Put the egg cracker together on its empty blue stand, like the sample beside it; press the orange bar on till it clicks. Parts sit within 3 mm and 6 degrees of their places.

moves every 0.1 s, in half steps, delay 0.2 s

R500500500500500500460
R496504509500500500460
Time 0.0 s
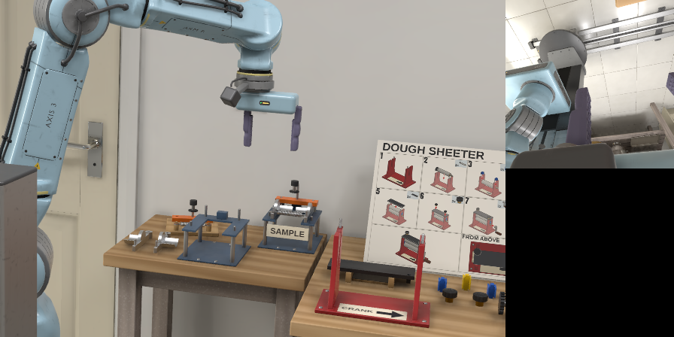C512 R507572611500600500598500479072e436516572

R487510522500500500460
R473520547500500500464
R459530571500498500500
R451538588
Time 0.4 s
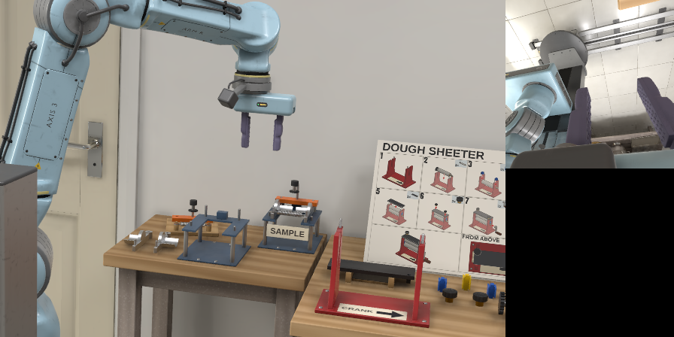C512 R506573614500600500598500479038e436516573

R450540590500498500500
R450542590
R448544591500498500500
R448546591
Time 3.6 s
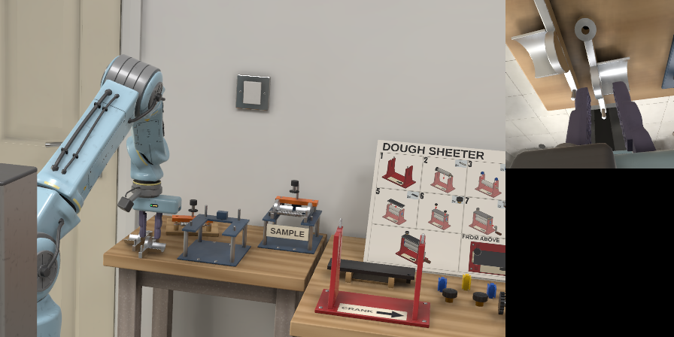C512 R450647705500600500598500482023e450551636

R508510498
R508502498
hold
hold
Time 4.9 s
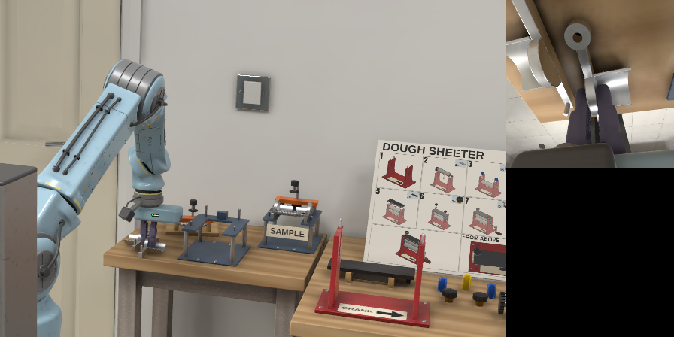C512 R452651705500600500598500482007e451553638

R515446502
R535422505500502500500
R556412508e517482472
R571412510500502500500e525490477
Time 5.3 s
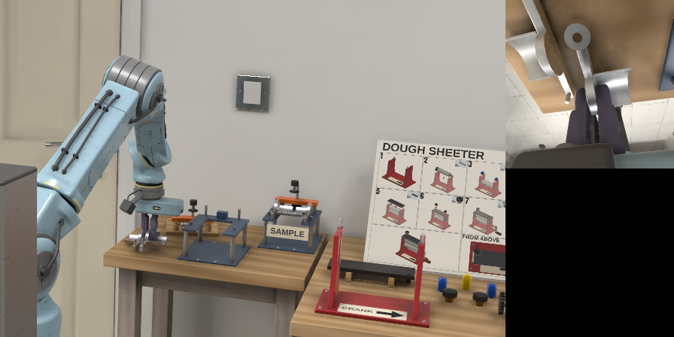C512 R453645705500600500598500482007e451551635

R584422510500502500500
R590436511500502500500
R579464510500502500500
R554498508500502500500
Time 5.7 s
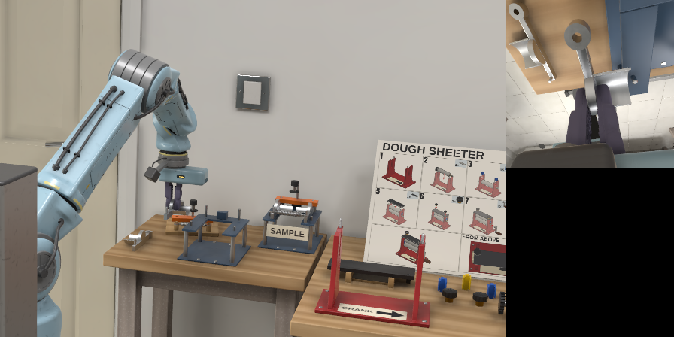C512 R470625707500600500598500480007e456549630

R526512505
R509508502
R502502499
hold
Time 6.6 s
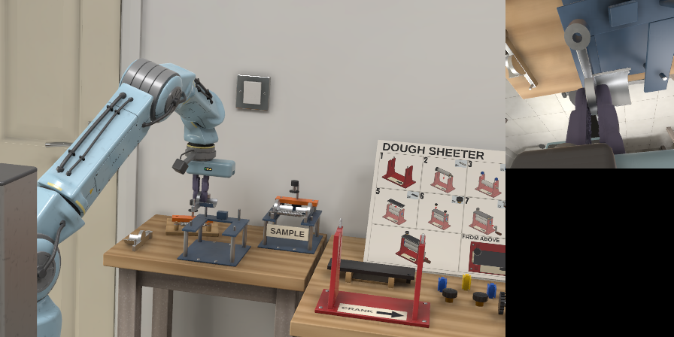C512 R480624708500600500598500479007e459552632

R500506500
R498508501
R500510500
R500512500
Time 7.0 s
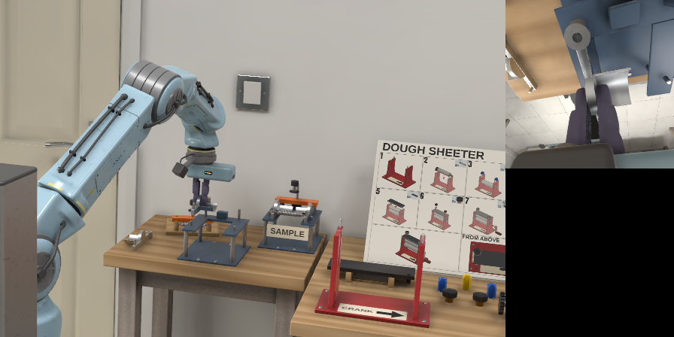C512 R480626708499600500597501478007e460553632

R500518500
R500522500
R500524500
R500522500
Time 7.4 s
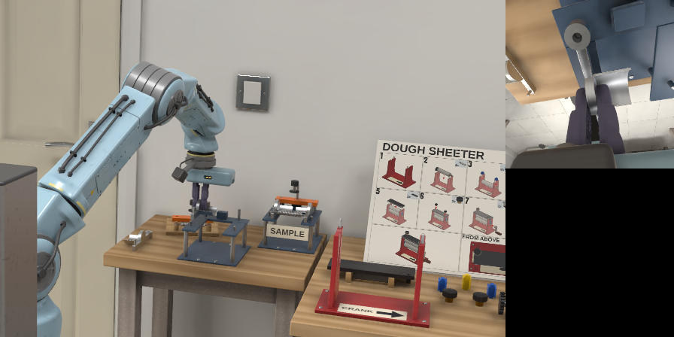C512 R480629708499600500597501478007e460554633

R500514500
R500508500
hold
hold
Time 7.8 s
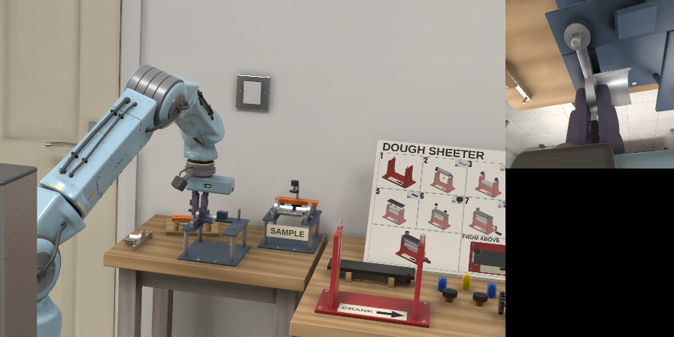C512 R480633708499600500597501478007e461555633

R500502500500500500511
hold
hold
hold
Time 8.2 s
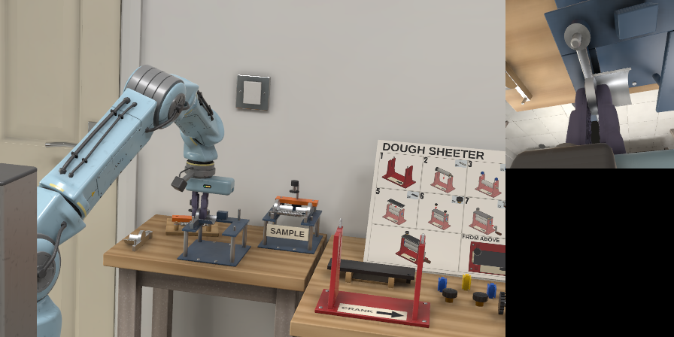C512 R480634708499600500597501478011e461555633

hold
R496496501
R494488502
R492468502
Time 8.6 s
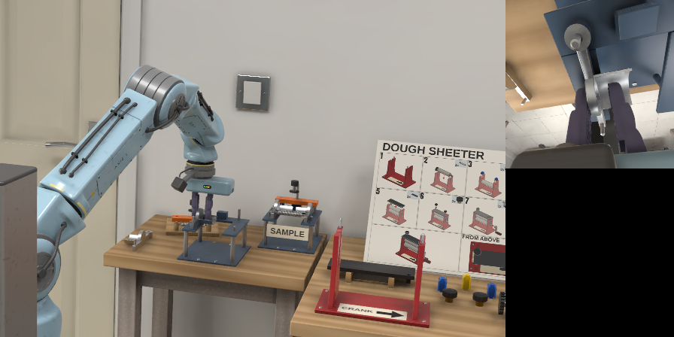C512 R480634708499600500597501478018e461555634

R488452501500500500505
R450462499500498500500
R411486499
R390510501499496498500e459478503
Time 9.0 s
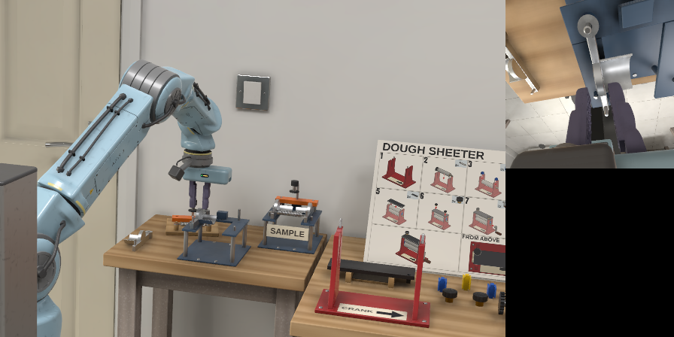C512 R477626708500600500597501478020e459553633

R392530500499496498500
R401546500500496500500
R409552500500496500500
R442546499
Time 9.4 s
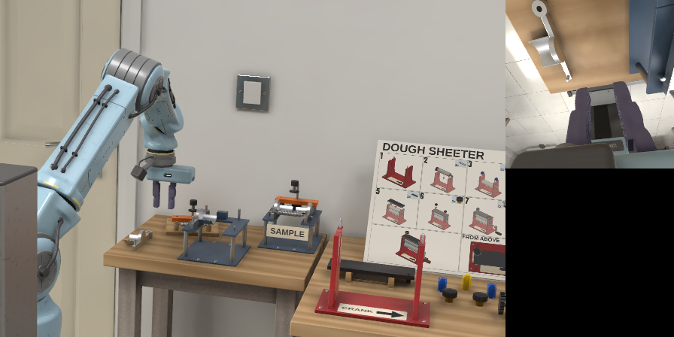C512 R455630709500600500598500480023e451548633

R469538500
R490522501
hold
hold
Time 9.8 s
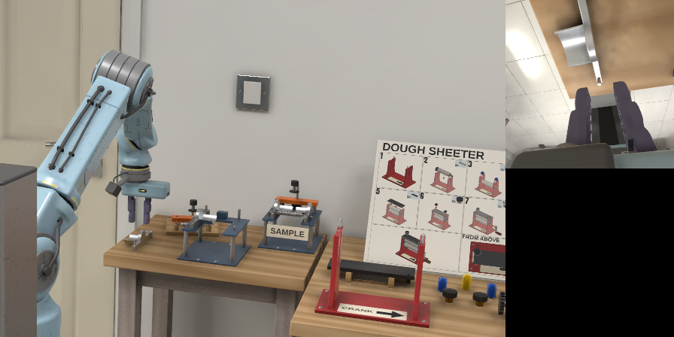C512 R443639709500600500598500482023e445549636

hold
R504506514
R505514528
R508532535
R507546533
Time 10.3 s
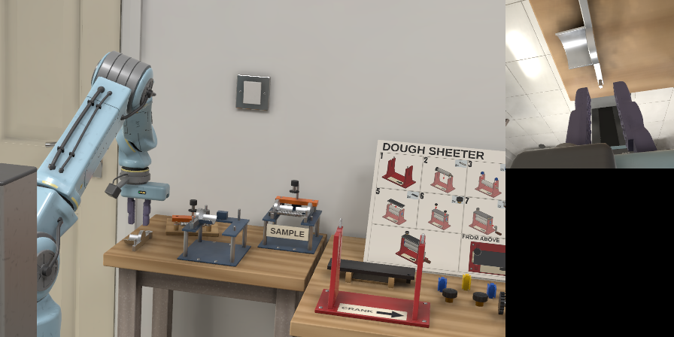C512 R444640710500600500598500482023e445551638

R506546521
R504538507
R506520498500500500500
R508510498
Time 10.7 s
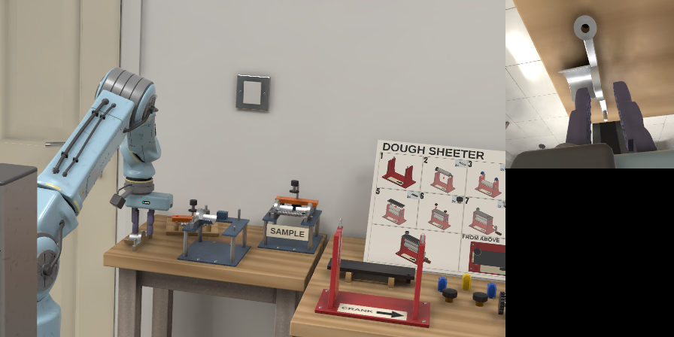C512 R445648716500600500598500482023e446559644

hold
R502500499
hold
hold
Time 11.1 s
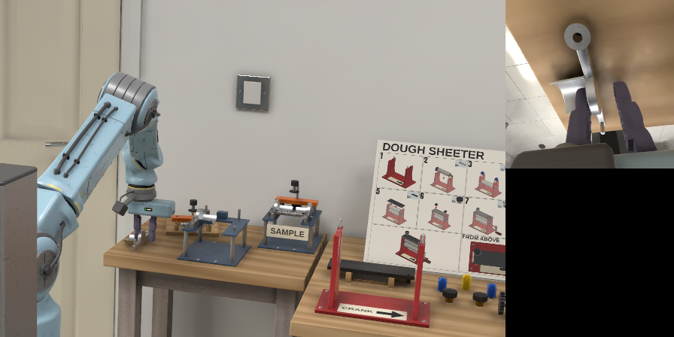C512 R446651716500600500598500482023e447560645

R500500500500500500477
hold
hold
hold
hold
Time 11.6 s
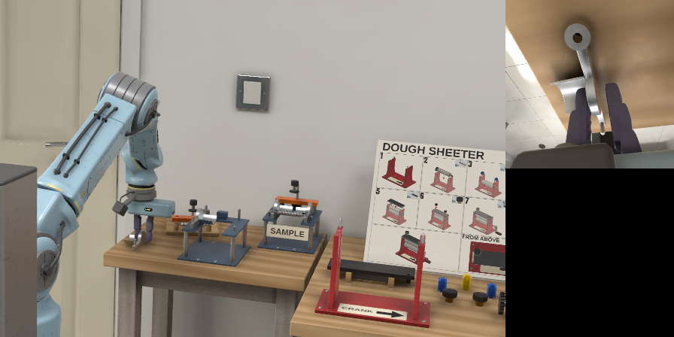C512 R446651716500600500598500482010e447560645

hold
R500496500
R502484499
R508468498
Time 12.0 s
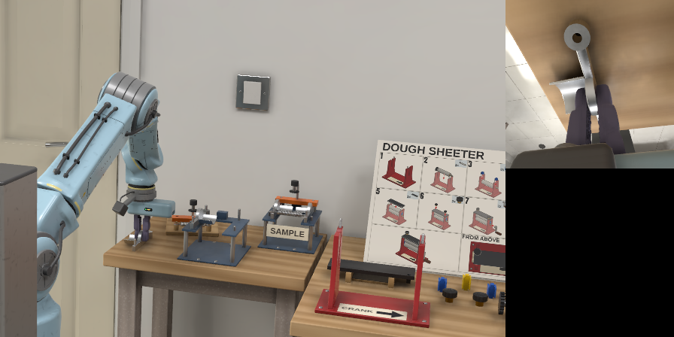C512 R446651716500600500598500482007e447560645

R526446495
R545428490
R563420487
R574424484e532478466
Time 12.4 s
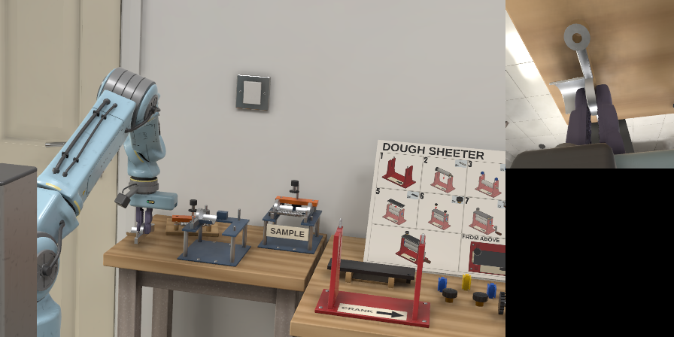C512 R450642715500600500598500482007e448555641

R582432482500502500500
R586438481
R586442481500502500500
R590450482
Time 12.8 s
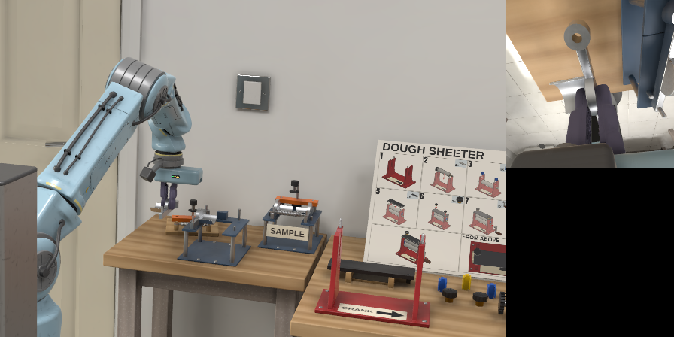C512 R466627711500600500598500481007e455551634

R596460480500502500500
R598476480
R590506482500502500500
R576534483
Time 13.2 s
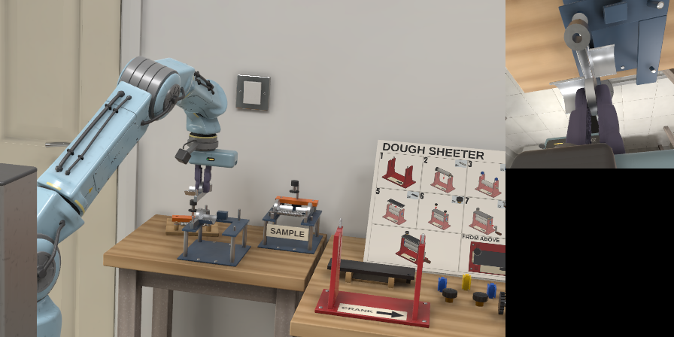C512 R484617707500600500598500480007e459551631

R545544490500502500500
R518536497
R502520499
hold
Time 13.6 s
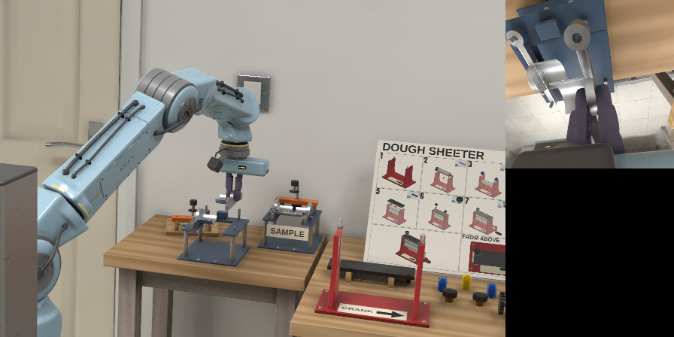C512 R499622704500600500598500479007e467557630

hold
hold
R498504501
R498508501501502502500
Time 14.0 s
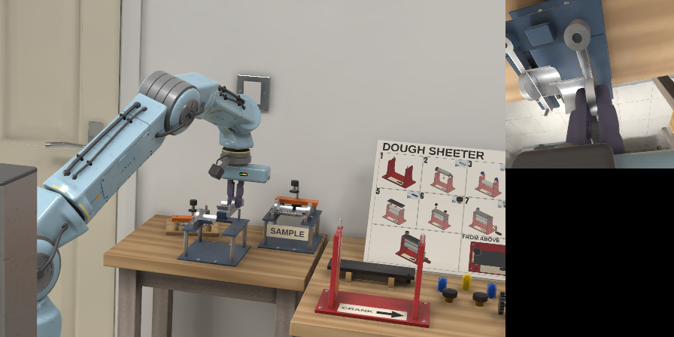C512 R500625704500600500598500478007e467557630

R500510500
R500510500
R500510500
R500512500
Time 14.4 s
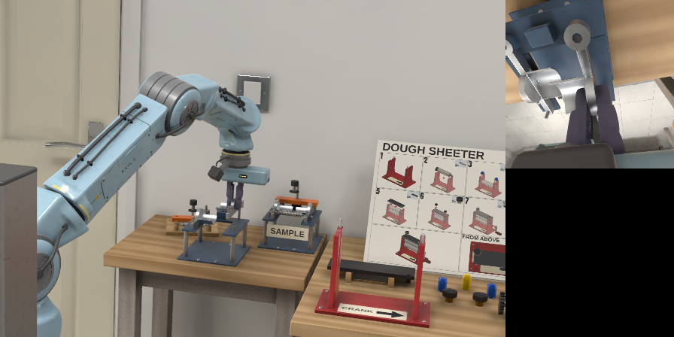C512 R499626704499600500597501478007e468558631

R500518500
R500522500
R500522500
R500520500
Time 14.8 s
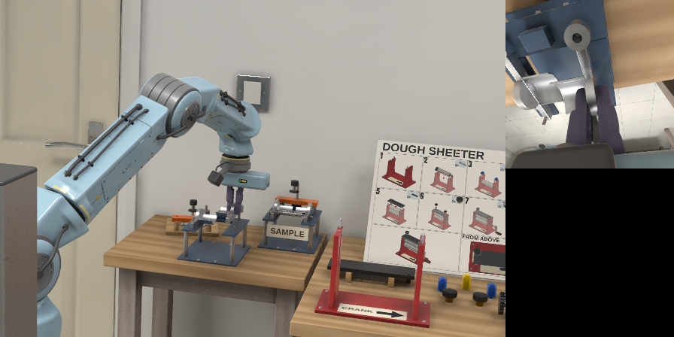C512 R499630704499600500597501478007e468559631

R500514500
R500508500
hold
hold
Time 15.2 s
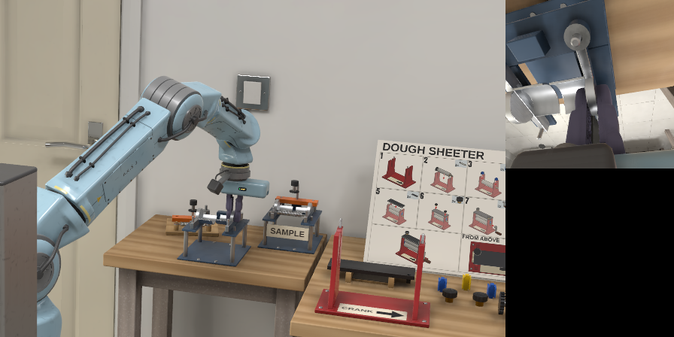C512 R499633704499600500597501478007e469560631

R500500500
hold
R500500500500500500511
hold
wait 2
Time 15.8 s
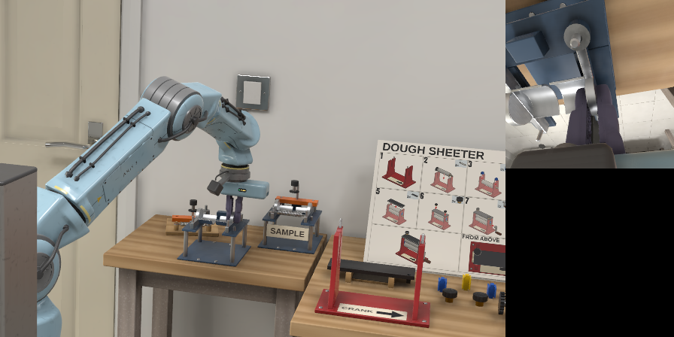C512 R499634704499600500597501478008e469560632

hold
R496496501
R492488502e501498498
R492468502
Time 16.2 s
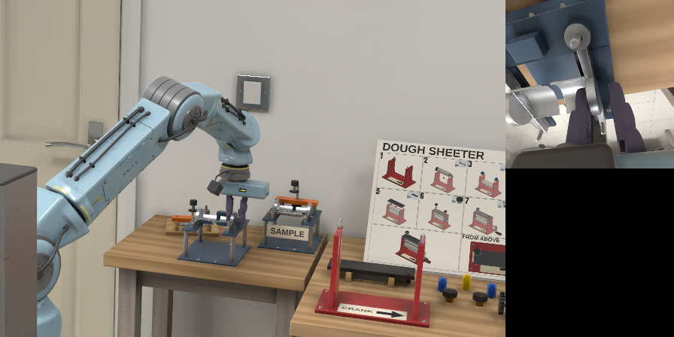C512 R499634704499600500597501478018e469560632

R491450506500504500507
R468452534503526497500
R444468561509550494500
R436486571514566492500
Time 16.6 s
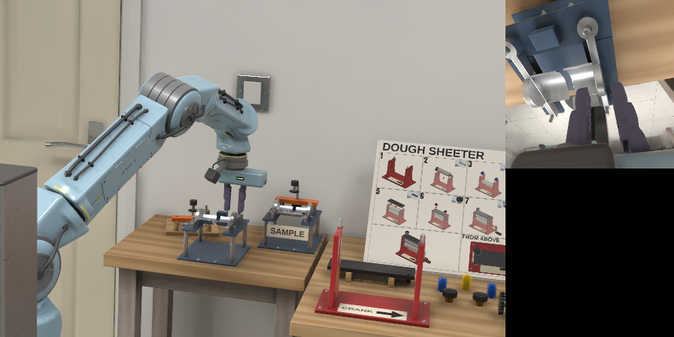C512 R497626705500600501597501474024e468558631

R440496568517574493500
R441506566520576497500
R441512566520574499500
R441516566523574500500
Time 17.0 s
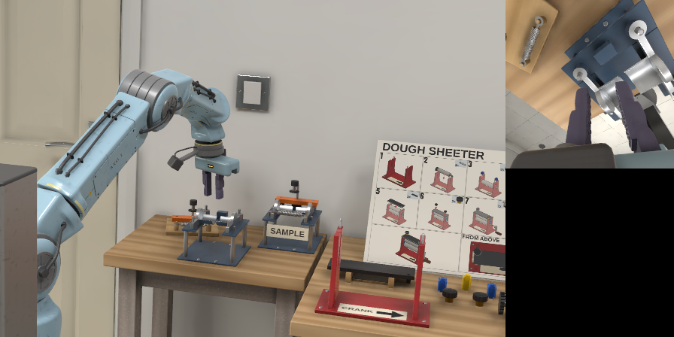C512 R483623722508599511567503426025e454558640

R440526568523574502500
R443540563521566502500
R449552557519554503500
R467552538513532503500e480532526
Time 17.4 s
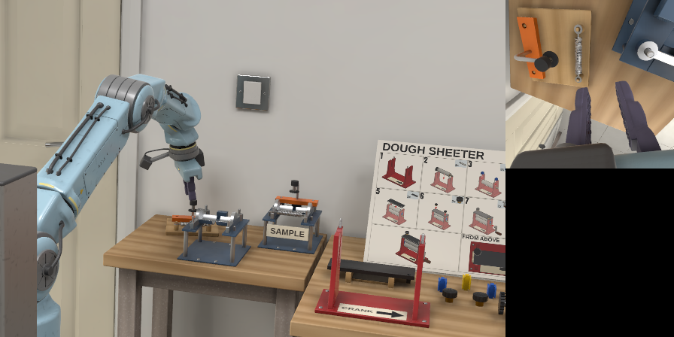C512 R470629736517596521521517404025e442563648

R482542519
R497522505
R498508501
hold
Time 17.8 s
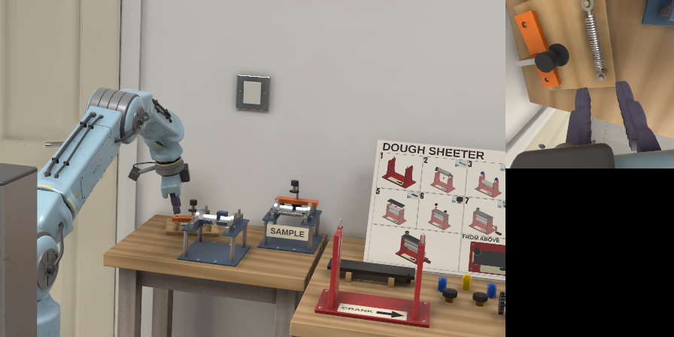C512 R465638742519595524507523403025e440568652

hold
R504484501
R509466502
R518446504
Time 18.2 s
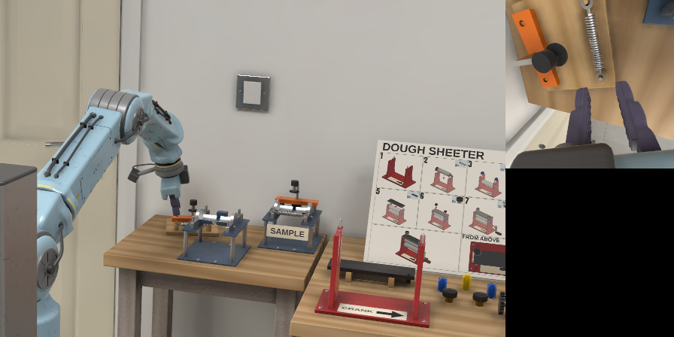C512 R465638742519595524508523403025e440568652

R524444506
R524492506
R518552505
R510584506
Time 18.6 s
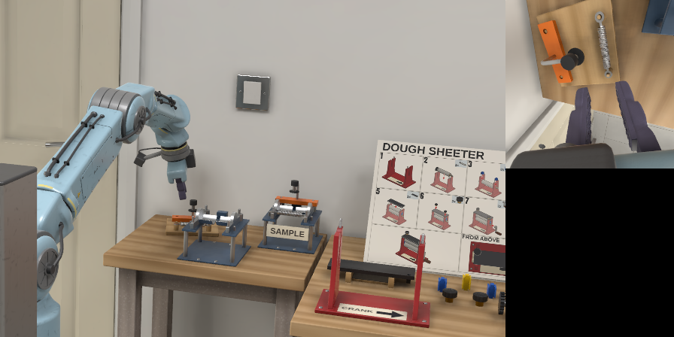C512 R469627743519595524508523403025e440568652

R503580503500502500500
R502562501
R503544503
R504522499
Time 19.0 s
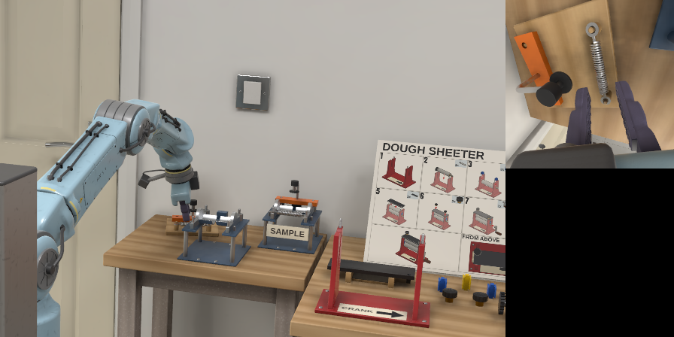C512 R471645744519595523507522403025e443576655

R502510493
hold
hold
R500500500
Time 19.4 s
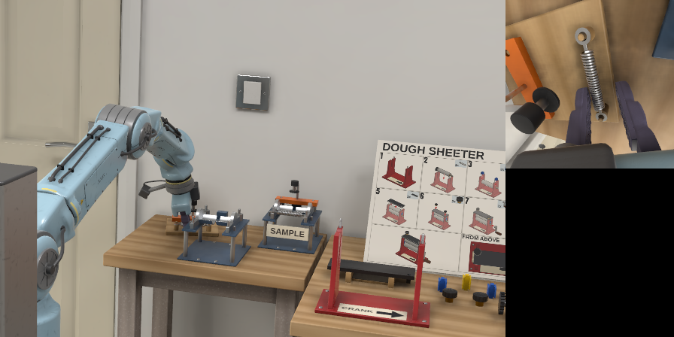C512 R472648743519595523507522403025e443576655

hold
R500500500500500500475
hold
hold
hold
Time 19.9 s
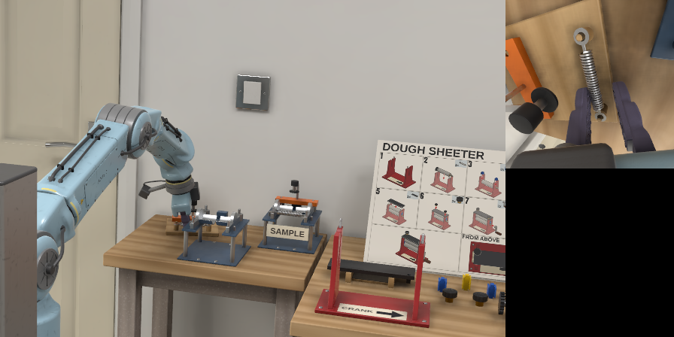C512 R472648743519595523507523403018e443576655

hold
hold
R500498500
R500484500
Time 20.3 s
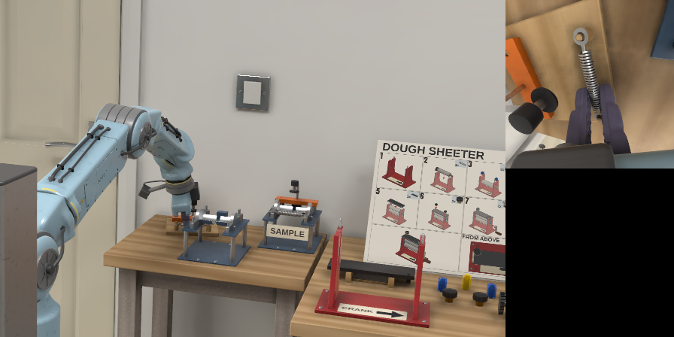C512 R472648743519595523507522403010e443576655

R501466498
R505444482
R513430463500504500500
R518422443500508500500
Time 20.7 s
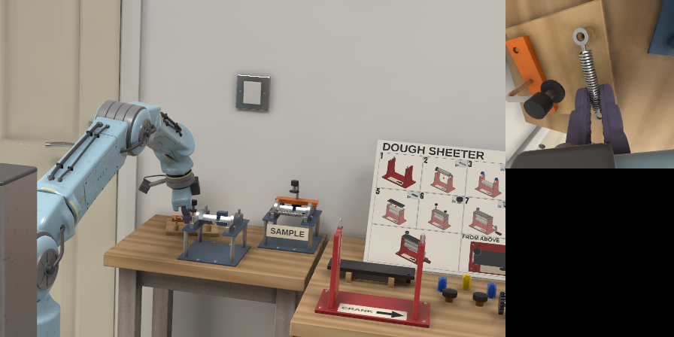C512 R472643742519595523507523403010e443574654

R522422430500512500500e507412440
R523426423500516500500e505416436
R525430418498516501500
R526440414498518501500
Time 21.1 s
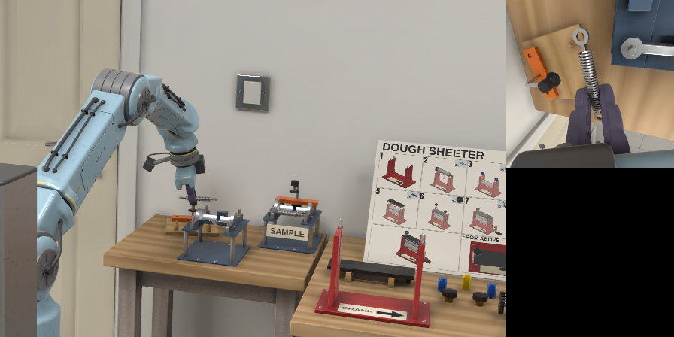C512 R476627729521595523500523403010e444558644

R529448407498520501500
R528470405500518500500
R531498407500518500500
R525538425498514501500
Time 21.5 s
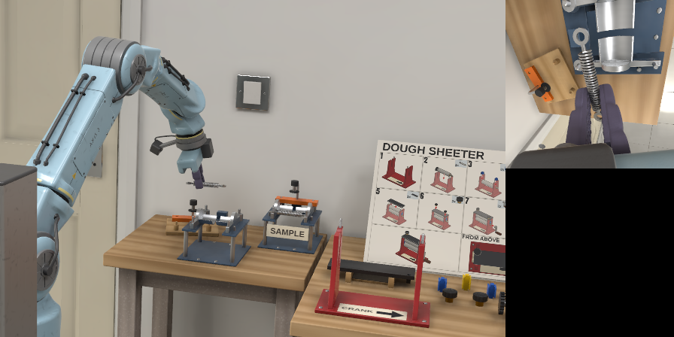C512 R481614710523595519487523403010e443542630

R514568453
R506566478500502500500
R502544491
R499524498
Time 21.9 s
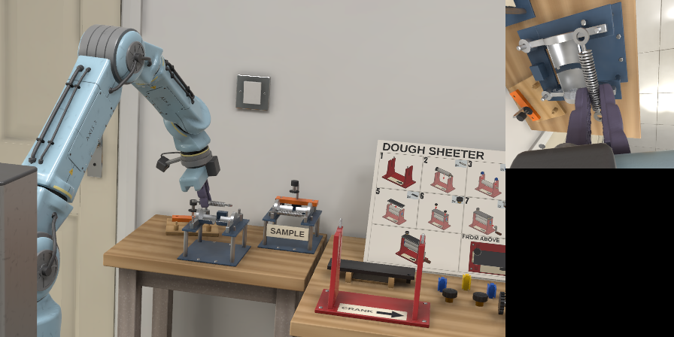C512 R486625696525595517479523405010e443536622

hold
hold
hold
R498502501
